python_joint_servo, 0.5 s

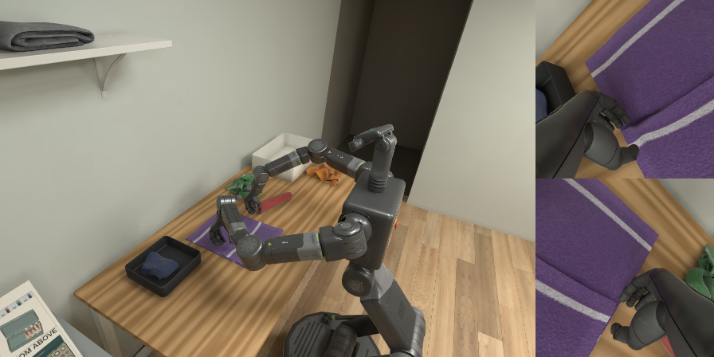R joints 97 18 -119 67 97 -59 49, 562 -111 73, -43 0 -90, 90 0 -43, 34, tips 15 22 124, 21 71 125, 4 71 125, -13 72 122, -28 74 109. L joints 71 25 -69 70 61 -85 40, 561 149 73, -43 0 -90, -90 0 43, 34, tips 15 -23 125, 21 -71 125, 4 -72 125, -13 -72 121, -27 -74 109. Torso joints 308. Base. Camera -97 1042 1052, 40 -77 -50, -87 -49 5
right.servo_j([1.695, 0.321, -2.081, 1.175, 1.695, -1.026, 0.848])
right.gripper.move(0.034)
right.move_thumb(0.015, 0.022, 0.124)
right.move_index(0.021, 0.071, 0.125)
right.move_middle(0.004, 0.071, 0.125)
right.move_ring(-0.013, 0.072, 0.122)
right.move_little(-0.028, 0.074, 0.109)
left.servo_j([1.232, 0.439, -1.210, 1.214, 1.059, -1.476, 0.703])
left.gripper.move(0.034)
left.move_thumb(0.015, -0.023, 0.125)
left.move_index(0.021, -0.071, 0.125)
left.move_middle(0.004, -0.072, 0.125)
left.move_ring(-0.013, -0.072, 0.121)
left.move_little(-0.027, -0.074, 0.109)
torso.move(0.308)
base.move(0.000, 0.000, 0.000)

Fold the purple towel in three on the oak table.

right.servo_j([1.714, 0.284, -2.095, 1.111, 1.551, -0.897, 0.915])
right.gripper.move(0.043)
right.move_thumb(0.015, 0.018, 0.124)
right.move_index(0.021, 0.076, 0.125)
right.move_middle(0.004, 0.077, 0.125)
right.move_ring(-0.013, 0.077, 0.122)
right.move_little(-0.028, 0.078, 0.109)
left.servo_j([1.260, 0.420, -1.202, 1.163, 0.927, -1.313, 0.693])
left.gripper.move(0.044)
left.move_thumb(0.015, -0.017, 0.125)
left.move_index(0.021, -0.076, 0.125)
left.move_middle(0.004, -0.077, 0.125)
left.move_ring(-0.013, -0.077, 0.121)
left.move_little(-0.027, -0.079, 0.109)
torso.move(0.309)
